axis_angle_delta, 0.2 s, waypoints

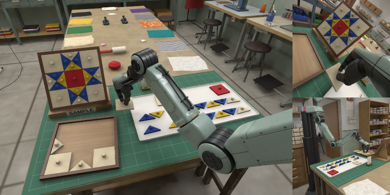R 725 -29 87, 0 0 -100, 99 -14 0, 1, tips 19 42 149, 22 70 150, 8 54 76, -13 52 68. Base. Camera 245 339 583, 53 -57 -63, -73 -69 0

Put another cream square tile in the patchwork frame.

position: 2.0 4.8 0.1; rotation: 0.02 -0.96 -0.28 0.3; gripper: 0.0; thumb: 0.1 1.1 -0.3; index: 0.2 -1.0 -0.3; middle: 0.0 -0.1 0.0; ring: 0.0 0.0 0.0
